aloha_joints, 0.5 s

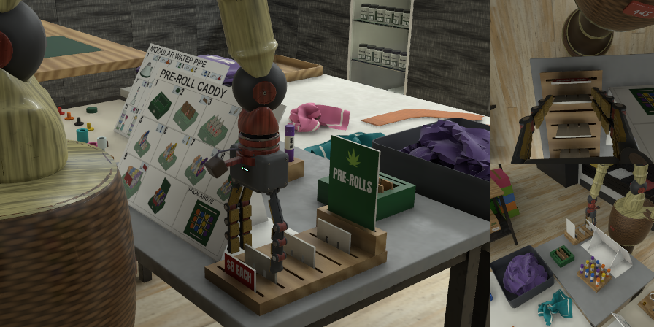R joints 15 10 45 114 0 12 -28, 389 -95 64, 0 0 -100, -22 97 0, 84. Torso joints 330. Base. Camera -61 -1024 598, 39 85 -35, 91 -42 0
[0.261, 0.169, 0.777, 1.989, 0.006, 0.208, -0.492, 0.63, 0.330, 0.000, 0.000, 0.000]

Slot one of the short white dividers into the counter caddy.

[0.261, 0.143, 0.765, 2.008, -0.004, 0.223, -0.483, 0.54, 0.330, 0.000, 0.000, 0.000]
